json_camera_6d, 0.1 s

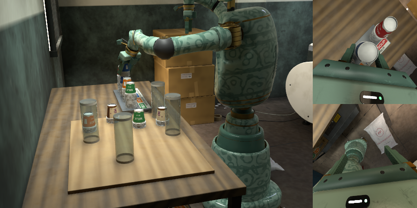R 197 -450 1959, 2 95 31, 26 -31 92, 110. L -169 -173 1688, -34 72 61, 70 -24 68, 55. Base. Camera 519, -2 -95 -31
{"right": {"position": [0.197, -0.450, 1.959], "rotation": [-0.966, -0.064, 0.250, 0.257, -0.308, 0.916], "gripper": 0.110}, "left": {"position": [-0.169, -0.173, 1.688], "rotation": [-0.628, -0.655, 0.420, 0.698, -0.235, 0.676], "gripper": 0.055}, "base": [0.000, 0.000, 0.000]}

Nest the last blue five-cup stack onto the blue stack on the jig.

{"right": {"position": [0.197, -0.450, 1.959], "rotation": [-0.966, -0.064, 0.249, 0.257, -0.309, 0.916], "gripper": 0.110}, "left": {"position": [-0.169, -0.146, 1.696], "rotation": [-0.628, -0.656, 0.419, 0.698, -0.235, 0.677], "gripper": 0.053}, "base": [0.000, 0.000, 0.000]}
